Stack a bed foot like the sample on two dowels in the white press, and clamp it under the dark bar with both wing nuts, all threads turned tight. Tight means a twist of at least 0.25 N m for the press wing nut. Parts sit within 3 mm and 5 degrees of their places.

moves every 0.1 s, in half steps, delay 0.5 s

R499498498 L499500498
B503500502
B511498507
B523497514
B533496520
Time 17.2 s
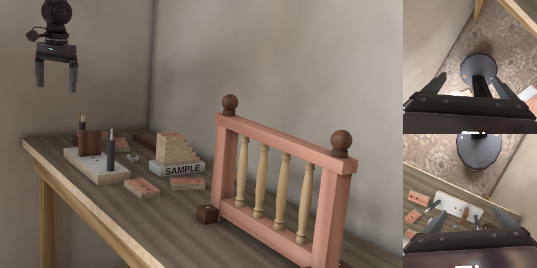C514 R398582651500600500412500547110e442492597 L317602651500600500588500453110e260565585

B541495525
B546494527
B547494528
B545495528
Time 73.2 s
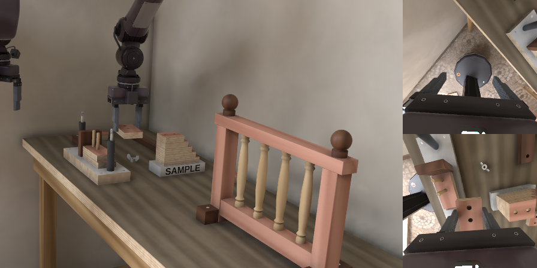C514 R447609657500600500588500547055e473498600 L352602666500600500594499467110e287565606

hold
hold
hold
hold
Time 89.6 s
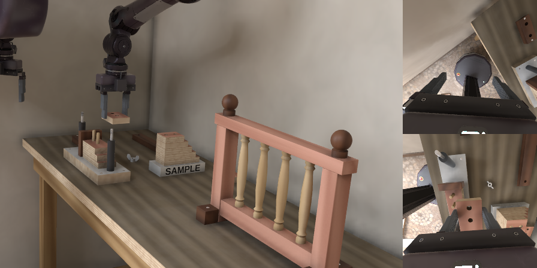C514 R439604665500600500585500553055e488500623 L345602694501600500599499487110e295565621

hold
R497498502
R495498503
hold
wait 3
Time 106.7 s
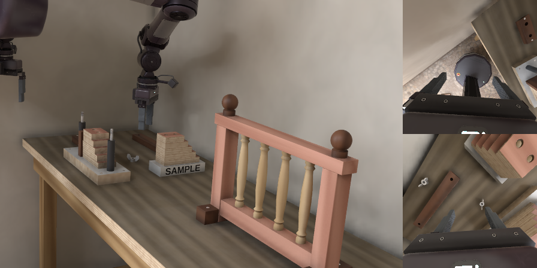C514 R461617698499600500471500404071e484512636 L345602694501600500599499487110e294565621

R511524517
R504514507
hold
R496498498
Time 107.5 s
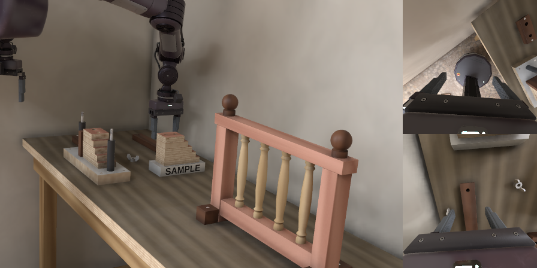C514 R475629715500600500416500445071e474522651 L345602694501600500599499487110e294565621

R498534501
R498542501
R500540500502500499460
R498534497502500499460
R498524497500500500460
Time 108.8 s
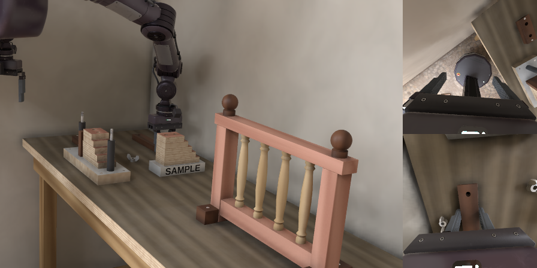C514 R475642715500600500416500445040e468529655 L345602694501600500599499487110e294565621

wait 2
R498474497502478499500
R498444497502454499500
R493418497502432499500e534438487
R489404490500416500500e534428487
R480398484500406500500
R471400478500398500500
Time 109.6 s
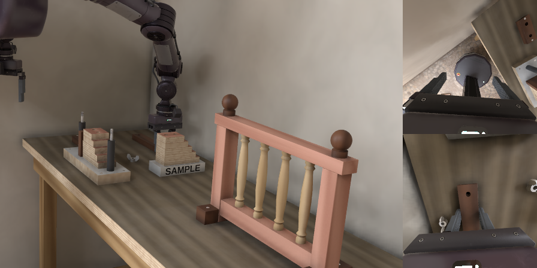C514 R475642715500600499416499445039e468529656 L345602694501600500599499487110e294565621

R461408470498394501500
R450416461498392501500
R439430451500392500500e517452472
R429446443500390500500e513458472
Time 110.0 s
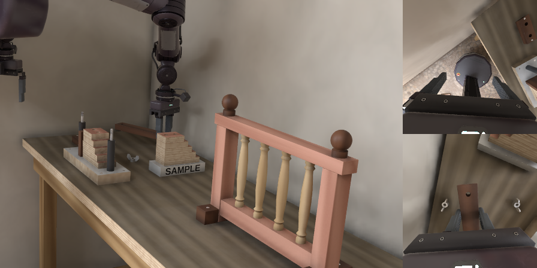C514 R474626714501600500453501412039e476517652 L345602694501600500599499487110e294565621

R423464438498390501500
R421478434497392499500
R418490434497394499500
R416496433498398501500
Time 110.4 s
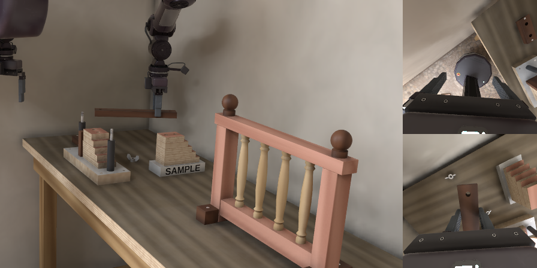C514 R466606708501600500531500405039e482503644 L345602694500600500599499487110e294565621

R416498433498404501500e494492513
R418498434498412501500e491492523
R423498438498430501500e490498525
R429498443498452501500
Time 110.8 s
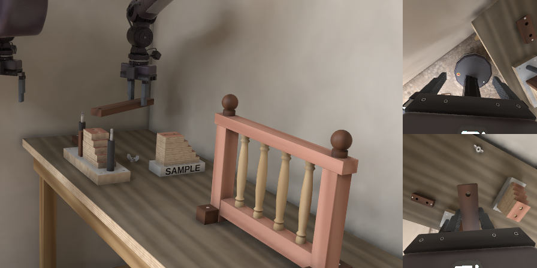C514 R450598695501600501592499460039e484497638 L345602694500600500599499487110e294564621

R446500454498476501500
R462500468
R480498484
R494498494
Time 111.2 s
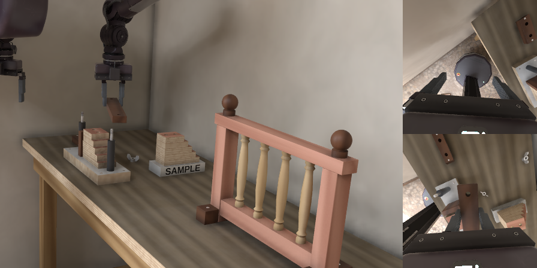C514 R432598680501600501595499533039e483495640 L345602694500600500599499487110e294565621

R499498498
hold
R499498498499500498500
hold
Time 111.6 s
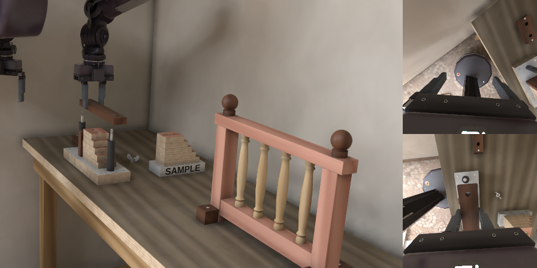C514 R420598671500600501585500553039e481497645 L345602694501600500599499487110e294565621

hold
hold
hold
R487504516
R478510531
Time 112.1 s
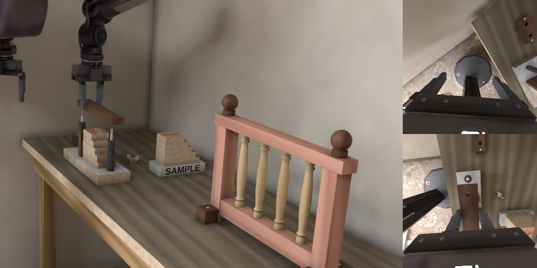C514 R420598670500600500585500553039e481497646 L345602694501600500599499487110e294565621

R479514530
R486518519
R494516506
R499512498
R501510497
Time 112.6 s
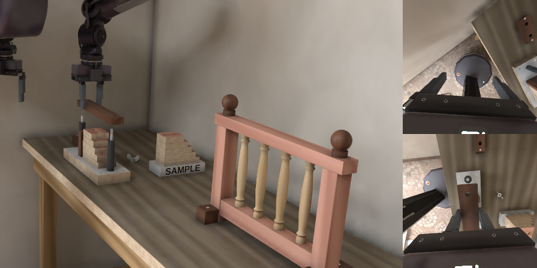C514 R419598671500600500585500553039e480497648 L345602694500600500599499487110e294565621

R499510498
R497510499
R497508499
R497504499
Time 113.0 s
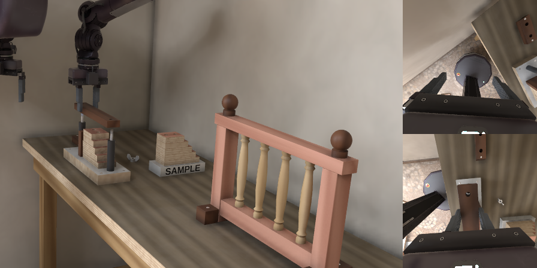C514 R416602677500600500585500553039e477499653 L345602694501600500599499487110e294565621

hold
hold
R499500498501498502500
R500500500501496502500
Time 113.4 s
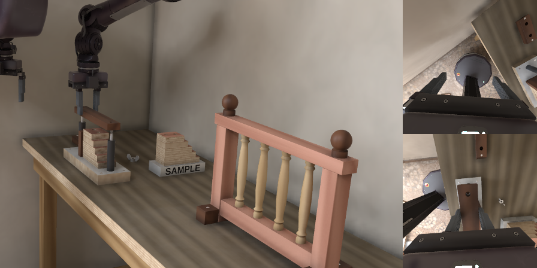C514 R416604676501600499585500553039e476501654 L345602694501600500599499487110e294565621

hold
R499498498500498500500
hold
R499500498502502499500
R499500498
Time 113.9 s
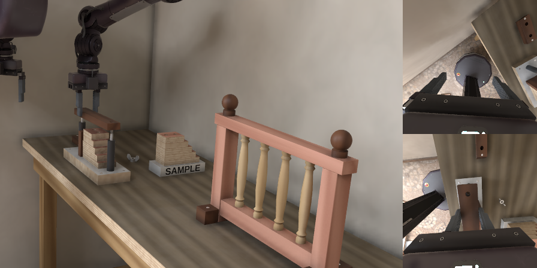C514 R416605676501600499585500553039e476501654 L345602694501600500599499487110e294565621

R498500497499504498500
hold
R495498496498504501500
R496498498500502500500
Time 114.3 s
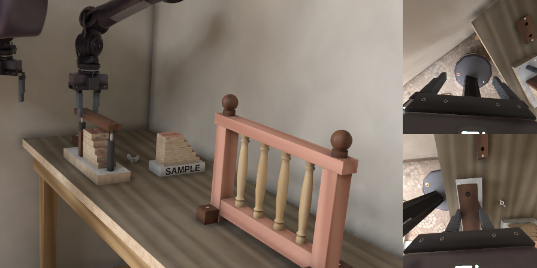C514 R416606676500600500584500554039e477501654 L345602694501600500599499487110e294565621

R498500497500500500500
hold
hold
hold
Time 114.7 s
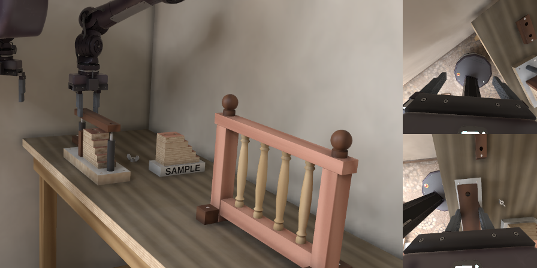C514 R416606676501600500585499553039e476502654 L345602694501600500599499487110e294565621

R499516498
R499532498
R499526498
R497512499500500500521
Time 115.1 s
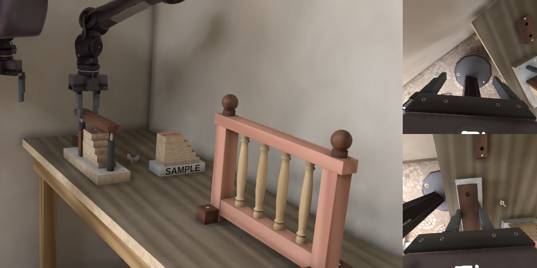C514 R416606676500600500585500553039e477502654 L345602694501600500599499487110e294565621

hold
R496502498
hold
hold
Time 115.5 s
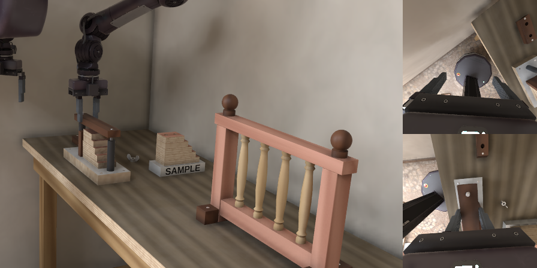C514 R416611676500600500585500553039e476504654 L345602694501600500599499487110e294565621

hold
R499498498
hold
hold
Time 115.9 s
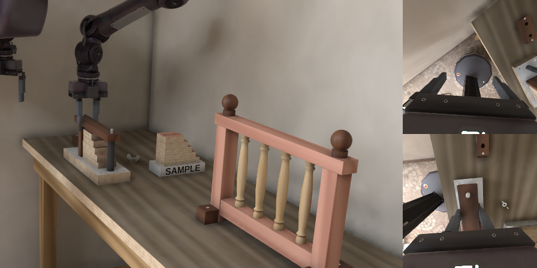C514 R416612676500600500585500553048e476505654 L345602694501600500599499487110e294565621

R503470501e505478497
R510446508500498500506e511464488
R538452528500496500500e517460475
R566474550500496500510
R585500564500496500500
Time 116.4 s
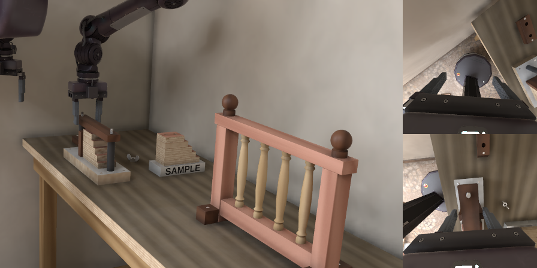C514 R416612676500600500585500553060e476505655 L345602694501600500599499487110e294565621

R595518572500496500512
R596530573500494500500
R595534572500494500505
R593536573502494499500
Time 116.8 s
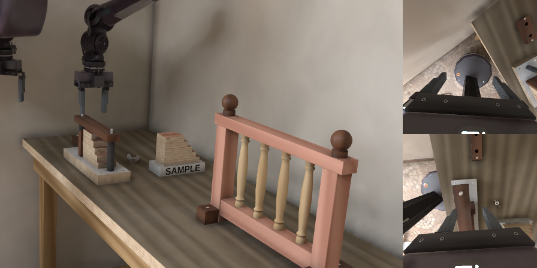C514 R422603681500600500584500555060e478499652 L345602694501600500599499487110e294565621

R592538571502496499504
R592540571501496497500e474520544
R591542569502496499500e467524552
R588546569502496499500e460544552
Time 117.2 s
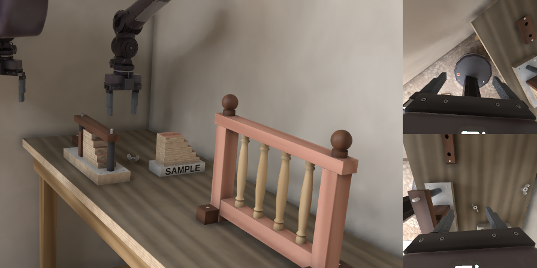C514 R443608697499600500582501558079e480498647 L345602694501600500599499487110e294565621

R581548562e453564552
R557546544
R533540524502500499503
R514522510
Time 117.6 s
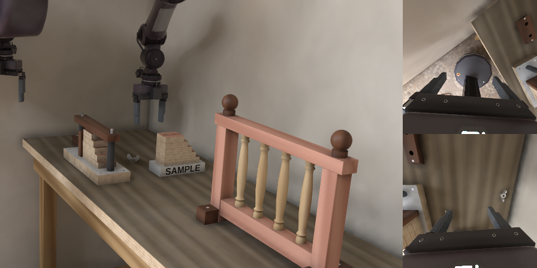C514 R464617713500600499579500561084e477502653 L345602694501600500599499487110e294565621

hold
hold
hold
hold
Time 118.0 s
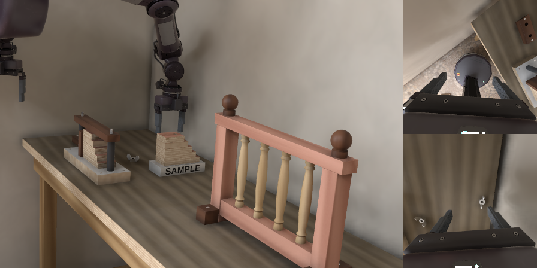C514 R479628724500600500579501562084e467513664 L345602694500600500599499487110e294565621

hold
R497516499500502500500
R496536501
R496544501
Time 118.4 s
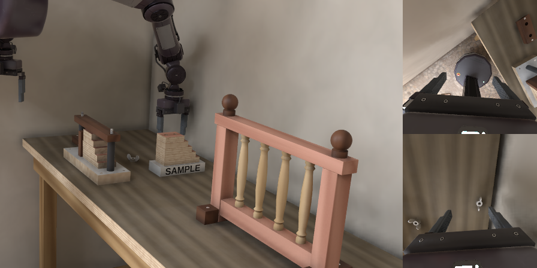C514 R480630725500600500578500562087e465516666 L345602694501600500599499487110e294565621

R498540501500500500460
R498534497499500498460
R498526497501500497460
R498512497
R498500497500500500460
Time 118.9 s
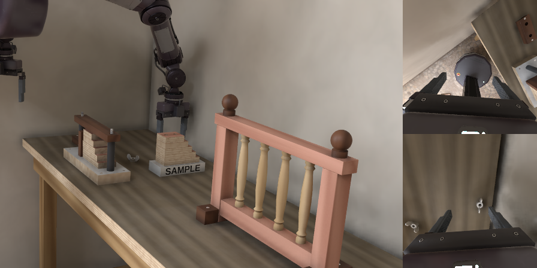C514 R480634726500600500579500561087e462519667 L345602694501600500599499487110e294565621

R499496498500500500460
R498498497500500500460
R498498497500500500460
R498498497500500500460
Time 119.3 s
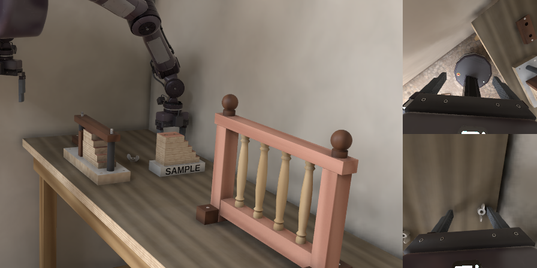C514 R480642726500600499579500561073e455527670 L345602694501600500599499487110e294565621

R498496497500500500460
hold
hold
hold
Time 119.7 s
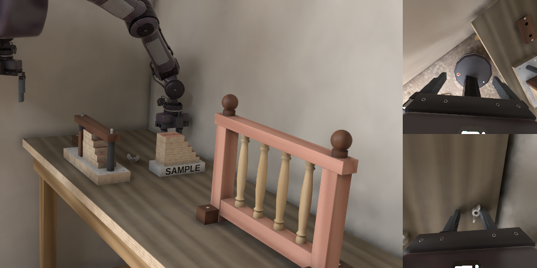C514 R480643726500600499579500561047e454528670 L345602694501600500599499487110e294565621

hold
hold
hold
R497496495
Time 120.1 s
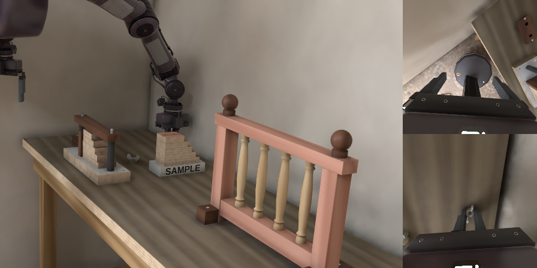C514 R480642726500600499579500561016e454528670 L345602694501600500599499487110e294565621

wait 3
R489474490
R475450483
R453438471503498501500e575446453
R432438458e569464441
R419434453500496500500e553468446
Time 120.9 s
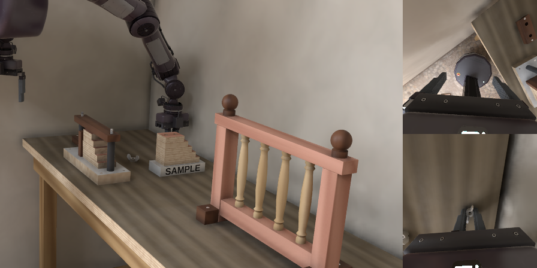C514 R480642726500600499579500561016e454528670 L345602694501600500599499487110e294565621

R407434446498496501500
R401436443498496501500
R397438441498496501500
R398438440498496501500
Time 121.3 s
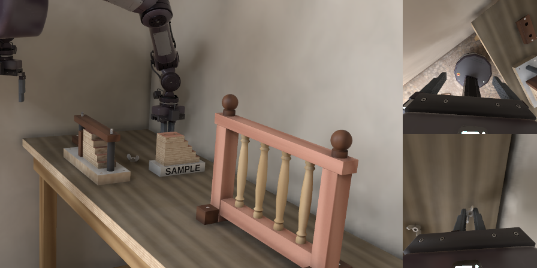C514 R475634722500600500579500562016e466518663 L345602694501600500599499487110e294565621

R400440442498496501500e507474496
R399442442498496501500e500474507
R398440440e494478516
R401440440498498501500e487484523
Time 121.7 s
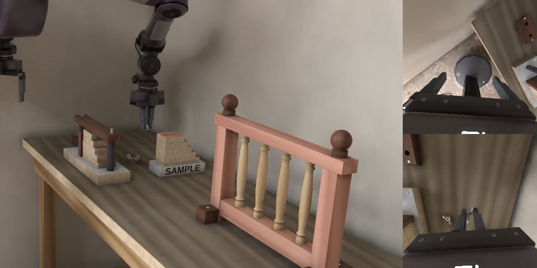C514 R456620711500600501577499564016e477511652 L345602694501600500599499487110e294565621

R406444444e479466538
R420454454e473456546
R441466465499498498500e475462538 Le506502501
R467478479e484476523
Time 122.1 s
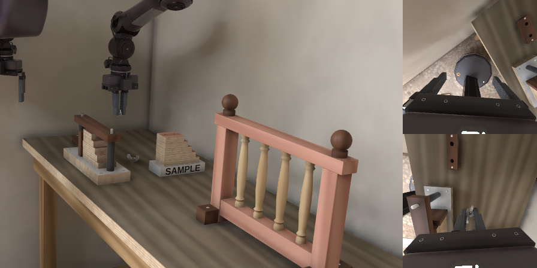C514 R435607699500600501575499566016e479506649 L345602694501600500599499487110e294565621

R487492492498500501500e492488510
Re498498501 Le499500503
hold
hold
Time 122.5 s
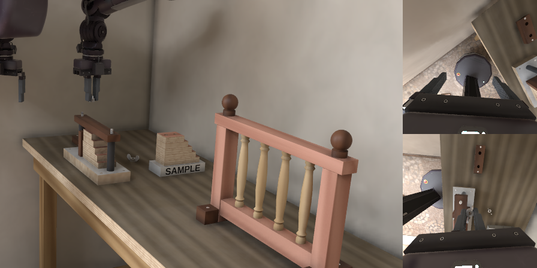C514 R415595687500600501575499567016e475499656 L345602694501600500599499487110e294565621

hold
hold
hold
R500500500
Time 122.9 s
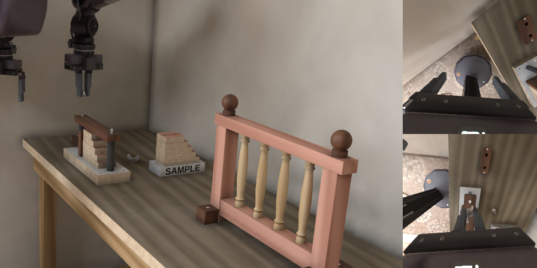C514 R411592685500600500574500567016e473495659 L345601694501600500599499487110e294564621

hold
R499500498
hold
hold
hold
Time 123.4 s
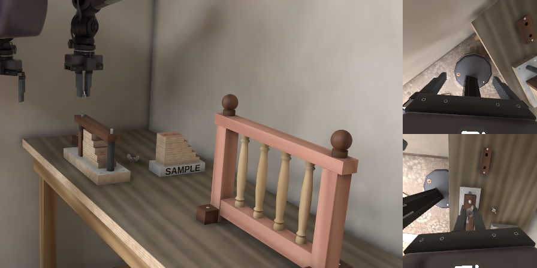C514 R411592685500600500574500567016e473495659 L345602694501600500599499487110e294565621

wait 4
R495522503
R493542504
R493544504
R495534503
R497524499
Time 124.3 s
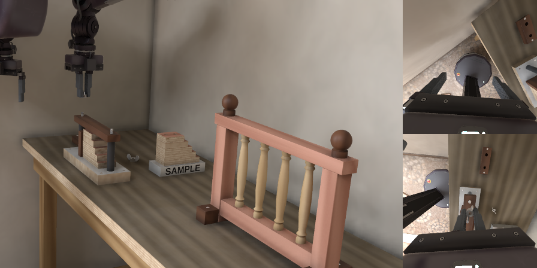C514 R411592685500600500574500567016e473496659 L345602694501600500599499487110e294565621

R498516497
R501512497
R499510498
R499506498
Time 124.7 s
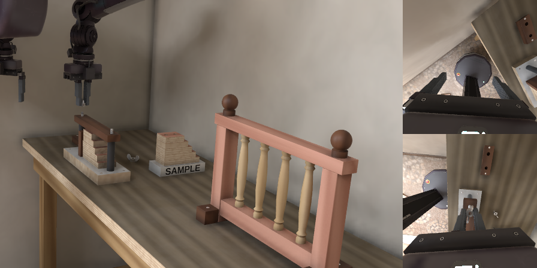C514 R410601686500600500574500567016e471500661 L345602694501600500599499487110e294565621

hold
hold
hold
R497502499
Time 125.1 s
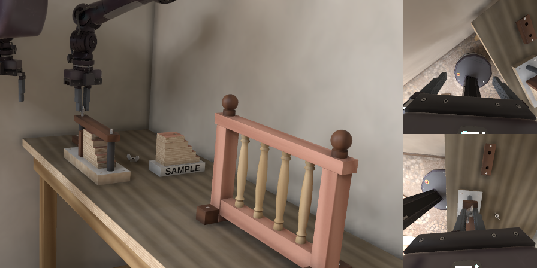C514 R410604686500600500574500567016e471502662 L345602694501600500599499487110e294565621

R497506499500508500500
R497506499500546500500
R499502498502588499500
R497500499502606499500e503520493
R497500499500610500500
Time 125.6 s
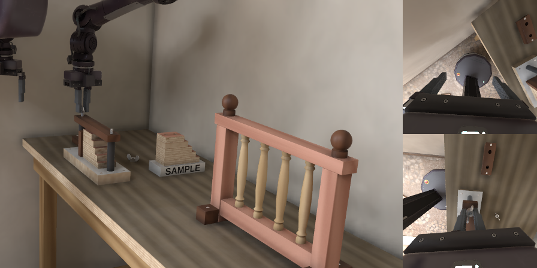C514 R410605686500600500574500567016e471503662 L345602694501600500599499487110e294565621

R497500499500612500500
R497500499502612499500e503518493
R497500499502610499500
R497500499500610500500e501496502
